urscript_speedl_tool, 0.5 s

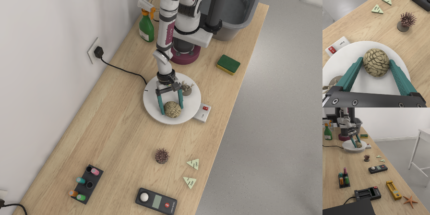R 52 917 405, 17 87 -47, -94 0 -33, 71. Camera 983, 1 91 41, 100 -1 0

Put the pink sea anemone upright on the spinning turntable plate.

speedl(in_tool([0.004, -0.020, 0.003, 0.00, 0.00, 0.00]), a=5)
rq_move(0)
